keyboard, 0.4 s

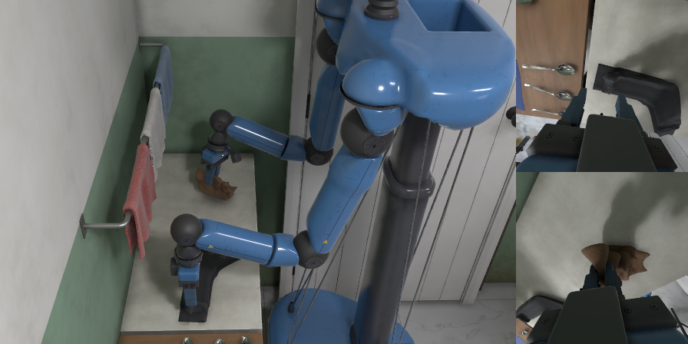R -136 1157 1435, -17 98 -10, 50 17 85, 15. L -151 1129 935, 0 100 0, -3 0 100, 55. Base. Camera 2014, 1 62 79, 100 -2 0

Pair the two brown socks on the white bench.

R> d18 f5 w21 k10 e7 j9 x4
